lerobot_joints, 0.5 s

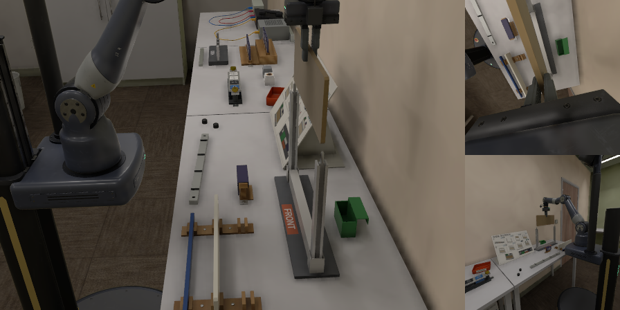R joints 7 42 35 -1 104 82, 609 -73 459, 0 -1 -100, 100 1 0, 9. Torso joints 586. Base. Camera 425 -1127 801, 0 87 -49, 100 -2 -4
{"j1.pos": 7.5, "j2.pos": 41.7, "j3.pos": 34.7, "j4.pos": -0.5, "j5.pos": 103.7, "j6.pos": 81.9, "grip.pos": 8, "t1.pos": 586.3, "forward.pos": 0.0, "left.pos": 0.0, "turn_left.pos": 0.0}

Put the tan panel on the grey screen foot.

{"j1.pos": 7.5, "j2.pos": 40.8, "j3.pos": 38.7, "j4.pos": -0.6, "j5.pos": 100.2, "j6.pos": 82.4, "grip.pos": 0, "t1.pos": 586.4, "forward.pos": -0.1, "left.pos": -0.2, "turn_left.pos": 0.0}
